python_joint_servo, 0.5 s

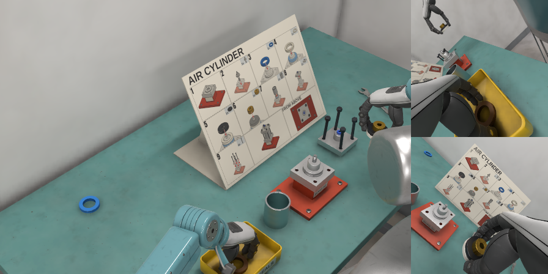R joints 150 68 -106 133 89 -75 54, 465 -235 172, 0 0 -100, 98 22 0, 42, tips 15 18 125, 25 75 126, 7 75 125. L joints 96 70 -81 131 98 -56 -19, 419 180 18, 0 0 -100, -23 97 0, 56, tips 15 -12 124, 21 -83 125, 4 -84 125. Torso joints 152. Base. Camera -159 618 1005, 64 -40 -66, -52 -85 0
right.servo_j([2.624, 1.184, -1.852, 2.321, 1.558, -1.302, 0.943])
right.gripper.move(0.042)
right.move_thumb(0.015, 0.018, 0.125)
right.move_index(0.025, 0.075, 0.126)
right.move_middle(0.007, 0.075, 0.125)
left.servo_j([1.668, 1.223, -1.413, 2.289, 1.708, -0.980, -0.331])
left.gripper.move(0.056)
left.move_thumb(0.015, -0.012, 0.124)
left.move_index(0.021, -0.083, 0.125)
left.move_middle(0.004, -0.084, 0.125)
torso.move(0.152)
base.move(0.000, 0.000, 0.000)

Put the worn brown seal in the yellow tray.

right.servo_j([2.625, 1.183, -1.851, 2.320, 1.560, -1.303, 0.943])
right.gripper.move(0.027)
right.move_thumb(0.016, 0.032, 0.123)
right.move_index(0.023, 0.069, 0.125)
right.move_middle(0.006, 0.068, 0.124)
left.servo_j([1.718, 1.219, -1.366, 2.291, 1.771, -1.039, -0.311])
left.gripper.move(0.046)
left.move_thumb(0.015, -0.018, 0.124)
left.move_index(0.021, -0.078, 0.125)
left.move_middle(0.004, -0.080, 0.125)
